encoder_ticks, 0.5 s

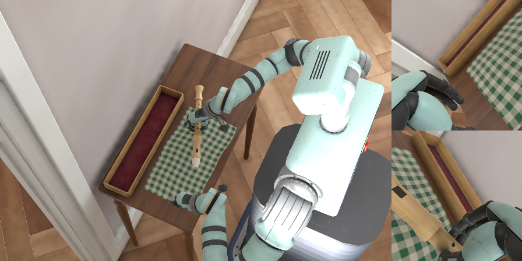R joints 37 35 -60 101 38 -70 69, 445 -77 79, -1 0 -100, 92 38 -1, 19, tips 13 23 105, 18 54 106, 4 55 105. L joints 13 53 -50 128 27 -85 94, 348 206 99, 3 0 -100, -100 0 -3, 35, tips 12 -15 104, 18 -63 106, 4 -63 106. Torso joints 303. Base. Camera 7 743 1797, 23 -42 -88, -90 -44 -2
2465,2447,1368,3196,2479,1248,2835,19,13,23,105,18,54,106,4,55,105,2196,2648,1477,3501,2357,1084,3114,35,12,-15,104,18,-63,106,4,-63,106,303,0,0,2048

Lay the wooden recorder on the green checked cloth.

2422,2198,1386,3063,2326,1023,3111,4,14,35,102,17,44,103,4,52,104,2196,2647,1477,3501,2357,1084,3114,35,12,-15,105,18,-63,106,4,-62,105,303,0,0,2048
